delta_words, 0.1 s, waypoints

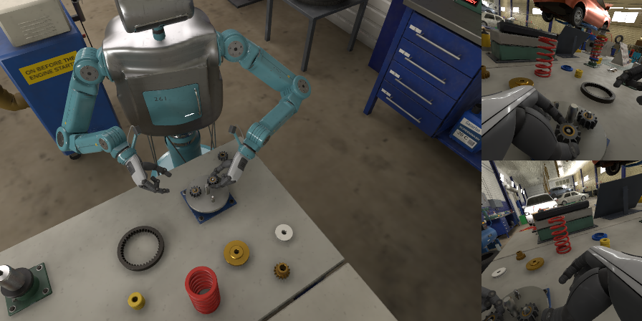R -244 891 582, 81 58 3, 3 0 -100, 29, tips 15 16 124, 15 77 125, 6 44 74. L -94 947 628, -80 60 -6, -8 -1 100, 19, tips 15 -24 124, 16 -70 125, 6 -45 63. Base. Camera 1011, 0 80 60, 100 0 0

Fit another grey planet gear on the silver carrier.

R right 0 tipright 1 open 1t500499500i500500500m500500499 L down 5 tipaway 0 close 15t503483496i502518495m500500500 B500500500
